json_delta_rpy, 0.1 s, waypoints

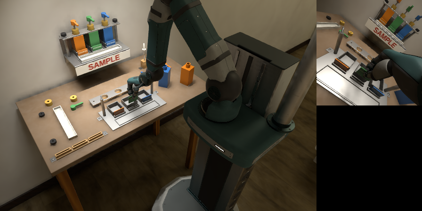R 142 -438 934, 11 -7 -99, 2 -100 7, 0, tips 15 40 125, 21 54 125, 4 55 126. Base. Camera 619 366 1720, -46 -58 -67, -79 61 2

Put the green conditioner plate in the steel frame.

{"arm": {"position": {"x": 4.4, "y": -0.9, "z": 0.0}, "rotation": {"roll": 0.0, "pitch": 0.1, "yaw": 0.3}, "thumb": {"thumb_x": 1.6, "thumb_y": 13.9, "thumb_z": -4.6}, "index": {"index_x": -1.1, "index_y": -8.8, "index_z": -3.3}, "middle": {"middle_x": -0.2, "middle_y": -5.3, "middle_z": -2.8}}, "base": {"forward": 19.3, "left": 0.0, "turn_left": 0.0}}
